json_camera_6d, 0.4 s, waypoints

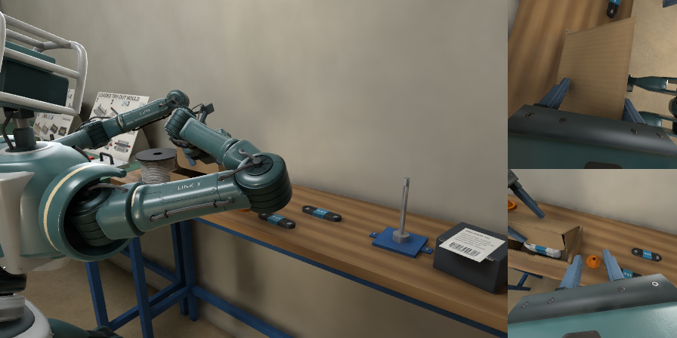R -75 -28 1017, 43 34 84, 90 -19 -38, 38. L -164 -33 1199, 40 91 -7, -63 22 -74, 81. Base. Camera 463, -3 -95 -32
{"right": {"position": [-0.075, -0.028, 1.017], "rotation": [-0.030, -0.919, 0.392, 0.905, -0.192, -0.381], "gripper": 0.038}, "left": {"position": [-0.164, -0.033, 1.199], "rotation": [0.661, -0.339, -0.669, -0.634, 0.224, -0.740], "gripper": 0.081}, "base": [0.000, 0.000, 0.000]}

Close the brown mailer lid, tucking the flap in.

{"right": {"position": [0.001, -0.006, 0.962], "rotation": [-0.154, -0.869, 0.471, 0.865, -0.349, -0.361], "gripper": 0.038}, "left": {"position": [-0.168, -0.018, 1.199], "rotation": [0.611, -0.310, -0.728, -0.624, 0.378, -0.684], "gripper": 0.078}, "base": [0.000, 0.000, 0.000]}
